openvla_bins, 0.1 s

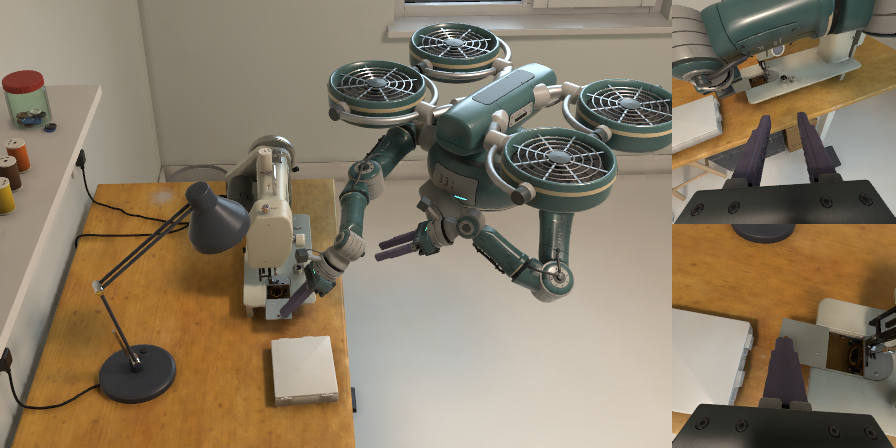R -117 203 1976, -65 68 35, -20 -59 78, 0. L 110 64 2000, -83 29 48, 26 -57 78, 34. Camera 1396, 0 -81 -59

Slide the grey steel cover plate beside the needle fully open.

128 124 125 128 128 128 0 128 128 128 128 128 128 109
